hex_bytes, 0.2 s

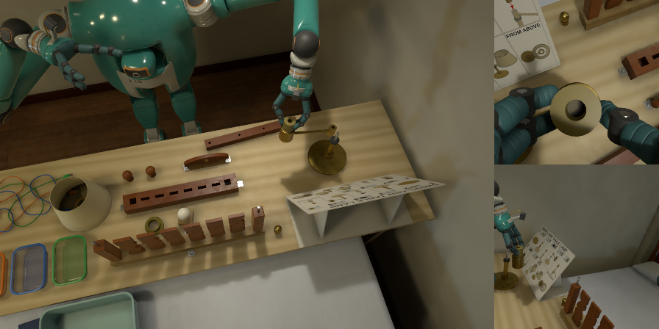R -362 672 586, 92 7 -38, -34 -32 -88, 126, tips 0 -75 146, 12 74 147, -12 74 147. L 131 913 580, -12 86 -49, -97 0 23, 26, tips 0 22 145, 12 -21 147, -12 -20 146. Base. Camera 1217, 0 90 43, 100 0 0

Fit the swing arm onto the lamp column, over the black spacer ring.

8008008008008008000008008008008008008008008008007B46D180B800800800E91800800800800800800800800800800800800
